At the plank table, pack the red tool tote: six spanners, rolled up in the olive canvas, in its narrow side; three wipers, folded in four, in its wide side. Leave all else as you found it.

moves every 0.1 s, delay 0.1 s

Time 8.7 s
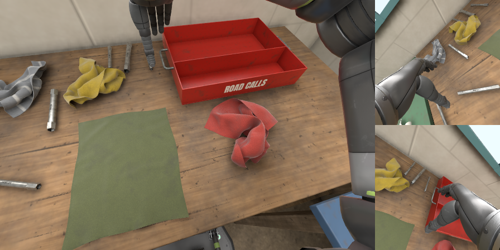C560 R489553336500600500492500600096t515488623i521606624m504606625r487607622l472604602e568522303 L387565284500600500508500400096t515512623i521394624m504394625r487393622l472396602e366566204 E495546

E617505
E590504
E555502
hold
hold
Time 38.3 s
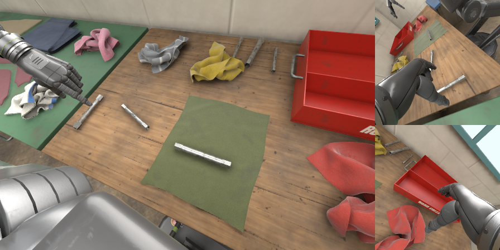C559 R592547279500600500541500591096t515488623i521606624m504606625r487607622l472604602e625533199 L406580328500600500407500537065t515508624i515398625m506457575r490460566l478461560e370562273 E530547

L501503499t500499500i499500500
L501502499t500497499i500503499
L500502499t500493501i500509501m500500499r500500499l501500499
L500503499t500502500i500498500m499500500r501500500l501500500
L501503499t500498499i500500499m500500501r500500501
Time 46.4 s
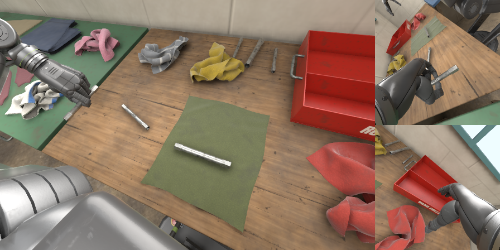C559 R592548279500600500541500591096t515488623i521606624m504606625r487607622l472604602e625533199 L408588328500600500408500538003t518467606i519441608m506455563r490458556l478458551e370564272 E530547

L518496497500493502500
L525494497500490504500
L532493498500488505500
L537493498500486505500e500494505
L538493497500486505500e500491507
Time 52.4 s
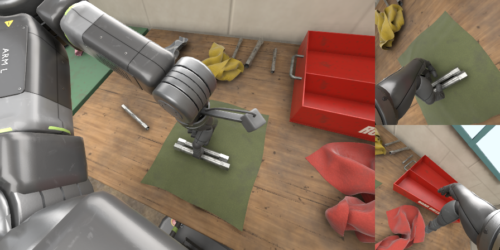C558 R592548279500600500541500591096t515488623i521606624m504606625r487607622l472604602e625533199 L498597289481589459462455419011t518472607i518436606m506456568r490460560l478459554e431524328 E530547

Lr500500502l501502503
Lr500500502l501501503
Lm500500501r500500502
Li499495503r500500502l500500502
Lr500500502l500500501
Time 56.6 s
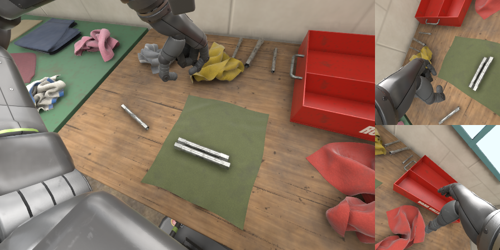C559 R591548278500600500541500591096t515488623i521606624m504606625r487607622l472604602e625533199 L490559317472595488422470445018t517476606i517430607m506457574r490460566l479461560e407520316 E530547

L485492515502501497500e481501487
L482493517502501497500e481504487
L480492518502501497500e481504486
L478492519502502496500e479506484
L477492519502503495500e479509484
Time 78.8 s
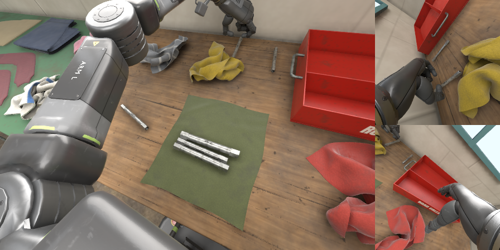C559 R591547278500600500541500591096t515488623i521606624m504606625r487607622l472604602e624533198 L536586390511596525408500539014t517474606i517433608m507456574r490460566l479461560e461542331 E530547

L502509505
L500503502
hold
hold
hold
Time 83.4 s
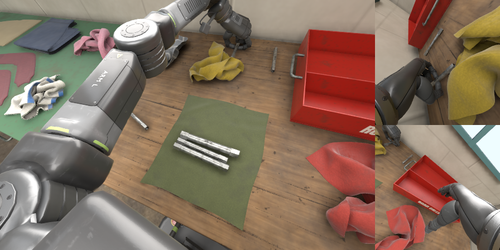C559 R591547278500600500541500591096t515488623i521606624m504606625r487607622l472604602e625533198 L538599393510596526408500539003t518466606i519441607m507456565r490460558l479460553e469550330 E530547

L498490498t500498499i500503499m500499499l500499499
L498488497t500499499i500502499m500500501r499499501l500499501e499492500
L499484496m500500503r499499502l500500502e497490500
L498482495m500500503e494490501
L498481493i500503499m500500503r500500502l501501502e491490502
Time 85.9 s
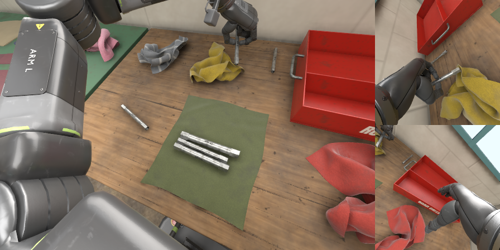C559 R591548278500600500541500591096t515488623i521606624m504606625r487607622l472604602e625533198 L532579369497596528401494511002t518466606i519442608m507455564r490457557l478458551e439527329 E530547

L490491461499484503500e493471488
L490492461500484504500
L490492461500484504500
L489494462499484503500
L488497464498484503500
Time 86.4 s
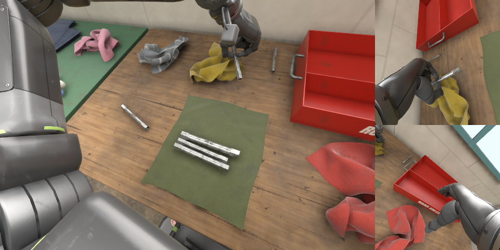C559 R591548278500600500541500591096t515488623i521606624m504606625r487607622l472604602e625533199 L526576349484595526402488483002t518466606i519442608m507455564r490457557l478458551e434512323 E530547

L487501465498484503500e504482490
L487503467498484502500e506483490
L487504467498483502500e505491495
L486504467498483502500e505499500
L486505467498484502500e507497499
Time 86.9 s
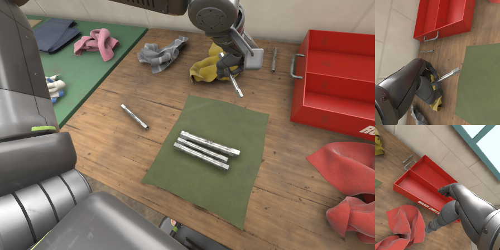C559 R591548278500600500541500591096t515488623i521606624m504606625r487607622l472604602e625533199 L519576331474595517412483456002t518466606i519442608m507455564r490457557l478458551e434504319 E530547

L486505468498484502500e510490495
L486505468498484503500e513487493
L486505468498484503500e514487493
L486506468497484502500e515489493
L486505468498484502500
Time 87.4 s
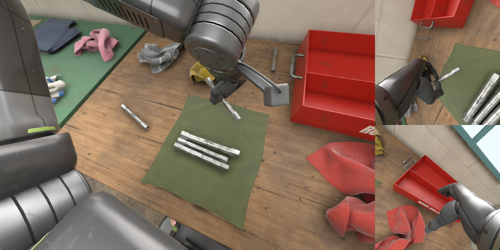C559 R591548278500600500541500591096t515488623i521606624m504606625r487607622l472604602e625533199 L511580314466594505429478433002t518466606i519442608m507455564r490457557l478458551e439499316 E530547

L486505468498484502500
L486506469498485502500
L487507471498486502500t501496499i501505497m500500499r500500499
L488509475498489502500
L490512480499493501500e516496496
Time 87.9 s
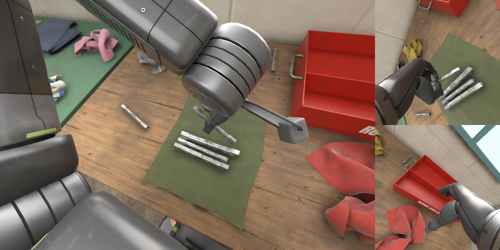C559 R591548279500600500541500591096t515488623i521606624m504606625r487607622l472604602e625533199 L504583298463593493451474417002t518466606i519443608m507455563r490457557l478458551e447495313 E530547

L491514484499496500500e514499497
L493514488
L495512492t500497499i500503498m500500501
L497508495i500502499m500501502r500501502l501501501
L497504497m500501503r500501503l501501502
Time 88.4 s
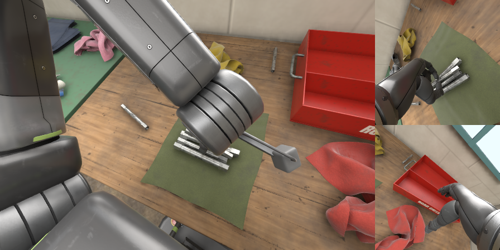C559 R591548278500600500541500591096t515488623i521606624m504606625r487607622l472604602e625533199 L500590290463592489457473414002t519467607i519443608m507455563r490457556l478458551e454494312 E530547

Lm500501503l501501503
Lm500500503r500500502
L499499499500499500500
hold
hold
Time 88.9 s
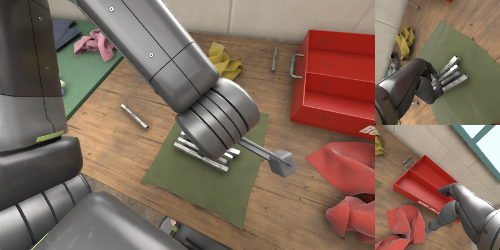C559 R591548278500600500541500591096t515488623i521606624m504606625r487607622l472604602e625533199 L500591289463592489457472414002t518467607i519443608m507456567r490458560l479459554e455494312 E530547

hold
hold
L499499501
hold
hold
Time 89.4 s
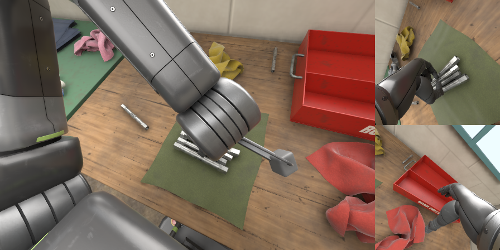C559 R591548278500600500541500591096t515488623i521606624m504606625r487607622l472604602e625533199 L500591289463592488458472414002t518466607i519443608m507456568r490458560l479459554e455494312 E530547

hold
L499500500499500499500
L499501500498500498500
L499503499497500497500
L498503499496499496500
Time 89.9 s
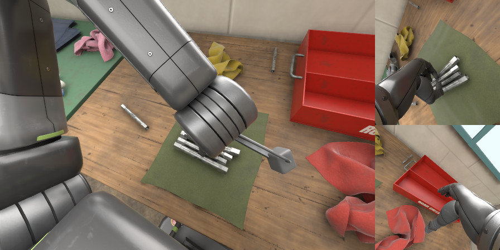C559 R591548278500600500541500591096t515488623i521606624m504606625r487607622l472604602e625533199 L500592289465593487457471414002t518466607i519443608m507456568r490458560l479459554e454495313 E530547

L498503499496499496500
L498502500497499496500t499498499
L499501499498500498500t500499500i500501500
Lt500501500i500499501
Lt500501500i500498501
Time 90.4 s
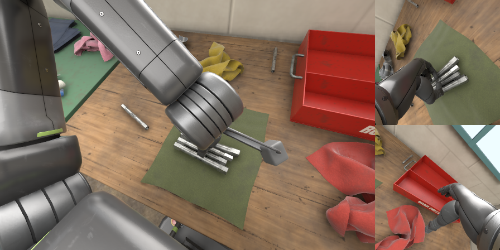C559 R591548278500600500541500591096t515488623i521606624m504606625r487607622l472604602e625533199 L500593289470594481456469415002t518467608i519443607m507456568r490458560l479459554e449498316 E530547

Lt500502500i500497501
Lt500503500i499496500
Lt500505499i499491500m500500501r500500501l500500501
Lt499503499i498490501m500500504r500501503
Li498491502m500501505r500502503l500500502
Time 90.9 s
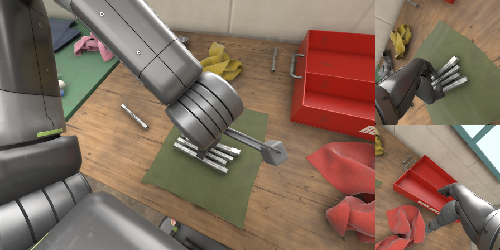C559 R591548278500600500541500591096t515488623i521606624m504606625r487607622l472604602e625533199 L500593289470594481456469415009t518472607i518439606m507456568r490458560l479459555e449498316 E530547

Li498492503r500502503
Lm499500503r500500502l500500502
Li499493503r500500502
Lr500500502l500500502
hold
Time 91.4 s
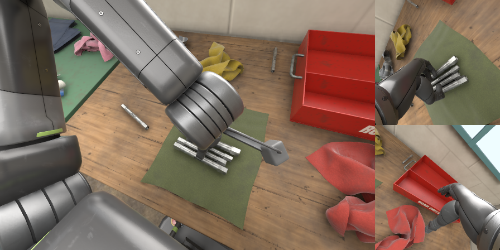C559 R591548279500600500541500591096t515488623i521606624m504606625r487607622l472604602e625533199 L500593289470594481456469415011t517472607i518435606m506456574r491460565l478459557e449498316 E530547

Li499494504l500502502
Li498494504
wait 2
L498499501
L498496501i499495504
L499492502
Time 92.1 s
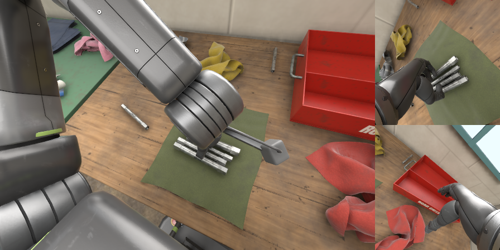C559 R591548279500600500541500591096t515488623i521606624m504606625r487607622l472604602e625533199 L500592289470594482456470415013t517472607i517432608m506456574r491460566l478461560e448498316 E530547

L501487503500501500500i499498502
L505483507501504499500i500502499
L509482512502507499500i501504497
L514484519502510499500i501504497e491500499
L518487524503514499500e492503503
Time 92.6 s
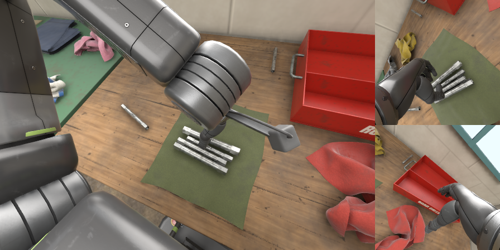C559 R591547278500600500541500591096t515488623i521606624m504606625r487607622l472604602e625533199 L503585293470594485450471418013t517472607i517432609m506456574r491460566l478461560e444497314 E530547

L520488528504516498500e494506504
L521489529504517497500e494508506
L521489529504517497500e495509506
L521489530505517497500e496509506
L522489530505518497500e498510506
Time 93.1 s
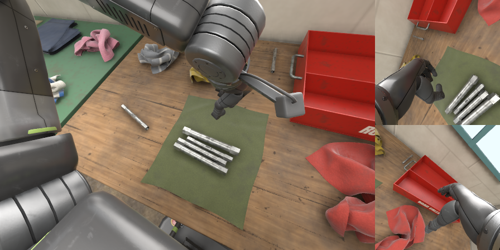C559 R591548278500600500541500591096t515488623i521606624m504606625r487607622l472604602e625533199 L515580309471596500427478435012t517472607i517433608m506456574r491460566l478461560e440499317 E530547

L522489530504517497500e498510507
L521489529504517498500e500510507
L521490529504517497500e501511507
L522492530504518497500e501512508
L523494531503518497500e504514509
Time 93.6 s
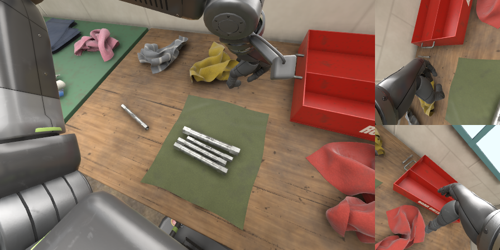C559 R591548278500600500541500591096t515488623i521606624m504606625r487607622l472604602e625533199 L527575325478596514410485459012t517472607i517433608m506456574r491460566l478461560e440504320 E530547

L524497531502518497500e508518511
L525501530501517496500e510520512
L525503530500517496500e512522512
L526504530500518496500e515525512
L526506531499518496500e519529513
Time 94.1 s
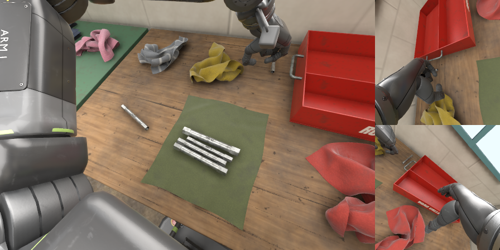C559 R591548278500600500541500591096t515488623i521606624m504606625r487607622l472604602e625533199 L541575341489597521401491489012t517472607i517433608m506456574r491460566l478461560e444514325 E530547

L526505532499518496500e523530511
L527504532500518496500e528531509
L526505530500517496500e532530506
L524507529500516497500e537530503
L522509529500514497500e540528499
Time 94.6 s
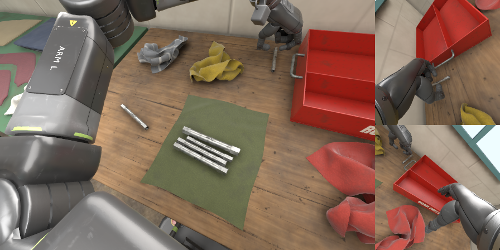C559 R591547278500600500541500591096t515488623i521606624m504606625r487607622l472604602e625533198 L556578357501598521402497521012t517472607i517433608m506456574r491460566l478461560e457528330 E530547

L518515526500511497500e538525496
L514519522501507498500
L510519517501503499500
L506518513
L503513509
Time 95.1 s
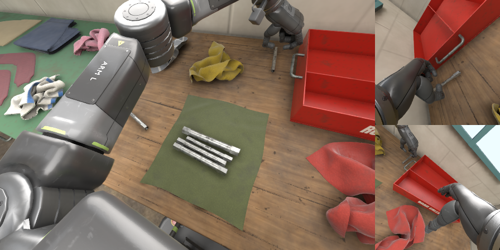C559 R591547278500600500541500591096t515488623i521606624m504606625r487607622l472604602e624533198 L565587369507598519406500534012t517472607i517433608m506456574r491460566l478461560e475540328 E530547

L502509505
hold
L499500500
hold
hold
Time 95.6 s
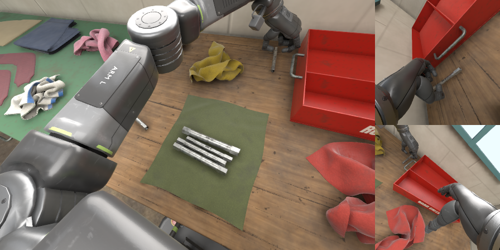C559 R591547278500600500541500591096t515488623i521606624m504606625r487607622l472604602e624533198 L566591371507598520406500534012t517472607i517433608m506456574r491460566l478461560e480544326 E530547

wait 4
L498498499
hold
hold
hold
L499501499
L499505499
L499509500
L498512500
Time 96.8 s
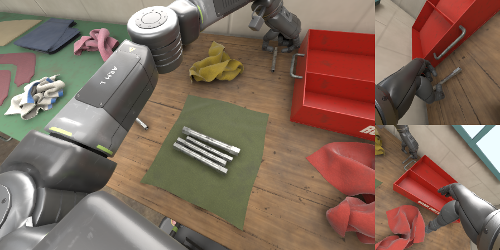C559 R591547278500600500541500591096t515488623i521606624m504606625r487607622l472604602e624533198 L566592371507598520406500534012t517472607i517433608m506456574r491460566l478461560e479544326 E530547

L499513500
L499512500
L499509500
L498506499
L498504499
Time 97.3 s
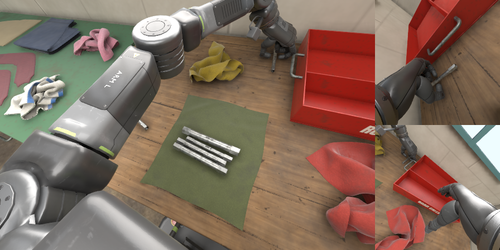C559 R591547278500600500541500591096t515488623i521606624m504606625r487607622l472604602e624533198 L566598372507598520406500534012t517472607i517433608m506456574r491460566l478461560e480548326 E530547

L498502499
hold
hold
Lt500497500i500505501
hold
Lt500497500
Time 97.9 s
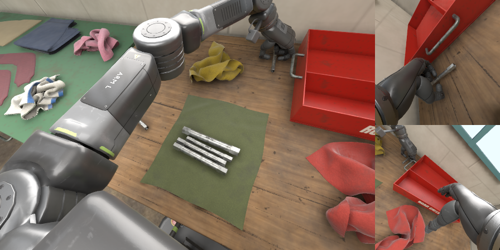C559 R591547278500600500541500591096t515488623i521606624m504606625r487607622l472604602e624533198 L566599372507598520406500534011t517472607i517434607m506456574r491460566l478461560e480549326 E530547

Lt500497500i501505500
Li501505500
Lt500498500i501505500
Lt500497500i500505501
Lt500501499i500501500
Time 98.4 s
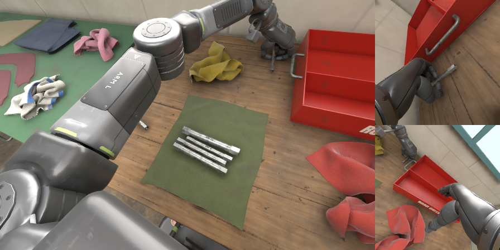C559 R591547278500600500541500591096t515488623i521606624m504606625r487607622l472604602e624533199 L566599372508598520406500534003t517467607i519441608m506456574r491460566l478461560e480549326 E530547

Lt500498498i500502499m500500499r499499499l501499499
Lt501497497i501503497m500500497r500500497l501499497
Lr500500497
Lt501496499i501504499m500500497r500500497l501500497
Lt500497499m500500497r500500497
Li500504499m500500497r500500497l500500498
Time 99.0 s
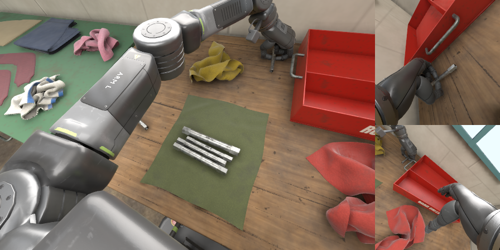C559 R591547278500600500541500591096t515488623i521606624m504606625r487607622l472604602e624533198 L566599372507598520406500534002t518466605i519442607m506456571r490460562l479460557e480549326 E530547

Lm500500497r500500497l500500498
Lt500498499m500500497r500500497l500500498
L498499500
L498498500m500499498r499499499l500499499
L499496499
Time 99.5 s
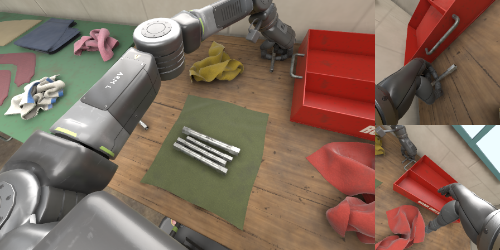C559 R591547278500600500541500591096t515488623i521606624m504606625r487607622l472604602e624533198 L566599372507598520406500534002t518466606i518442607m506456566r491460558l479460553e480549326 E530547

L499493499
L497489499
L496486499i501503499r500498500
L494483499t500499500m500500501r500499501
L493481499i500502499m500501502l500500501
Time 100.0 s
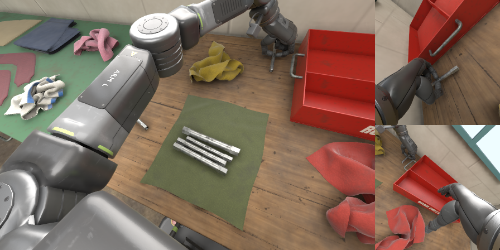C559 R591547278500600500541500591096t515488623i521606624m504606625r487607622l472604602e624533198 L566595371507598520406500534002t518466606i519443607m506455565r490458558l478459553e479547326 E530547

L491479500r500500502e494487501
L491479499t500498499i500503499m500500502
L490479500
L492483499
L494487500
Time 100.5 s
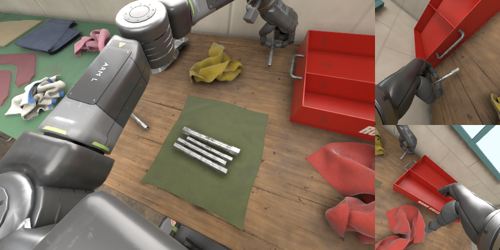C559 R591548278500600500541500591096t515488623i521606624m504606625r487607622l472604602e625533198 L562585372507598520406500534001t518466606i518443608m506456567r490458560l478459554e475541328 E530547

L496491499
L497495499t500497499i501504498r500500499l501500500
Lt500496499m500500499
Lt500496498m500500498r500500498l500500499
Lt500495498i501505497m500500497r500499498l500499498
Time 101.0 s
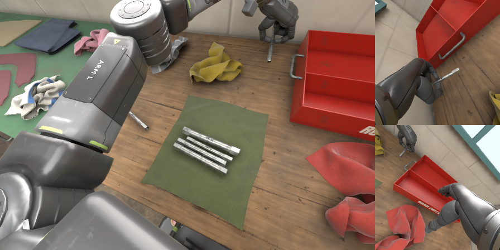C559 R591548278500600500541500591096t515488623i521606624m504606625r487607622l472604602e624533198 L561582372507598520406500534001t518466607i519443608m506456567r490458559l479459554e474539328 E530547

Lr500499498
Lm500499498r500499498
R498498499 L498497499l500500499
R498491498e499494499 L498490498e503492496
R498481498501500499500e497483496 L498479498501500499500e506483491
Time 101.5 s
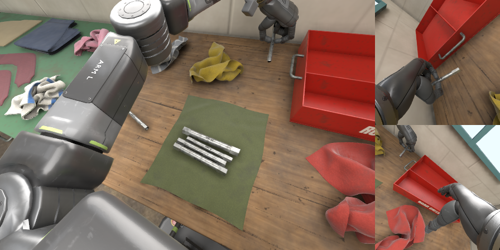C559 R591548278500600500541500591096t515488623i521606624m504606625r487607622l472604602e624533198 L561582372507598520406500534002t518466607i519443608m506455564r490457557l478458551e474540328 E530547

R497473498e495474494 L498471498e512476485
R497474498e494472494 L497473498e518477482
R499480500e495475495 L499480499t499497499i500504498e523481480
R501486502499500501500e496482497 L500489500t499498499i500503498m500501501r500501501l501500501e524487482
R501496503e498492499 L500499501499500501500m500501503r500501502l501501502e519496486
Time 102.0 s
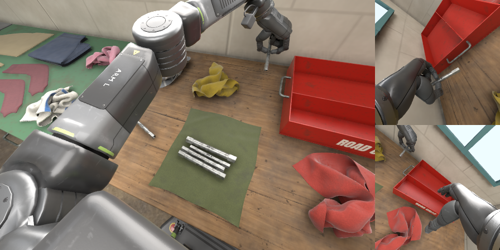C555 R596550285501600501541499591096t515488623i521606624m504606625r487607622l472604602e626536203 L566584379508597521406501535002t518466607i518443608m506455564r490457557l478459551e484543329 E530547

L499503500r500501503l501501503e511502495
Lm500500503
hold
hold
hold
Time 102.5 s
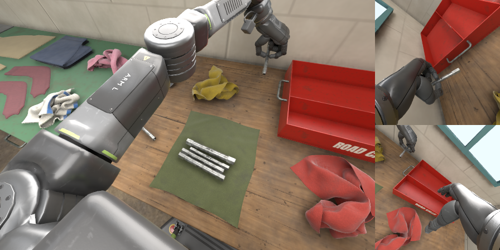C555 R596551286500600500541500591096t515488623i521606624m504606625r487607622l472604602e626534202 L567586380507598520406500535001t517466607i518443608m506456567r490458560l479460554e489543326 E530547

L498498499 B497501501
B488505505
B474510510
R494496497 B461515516
B451520520
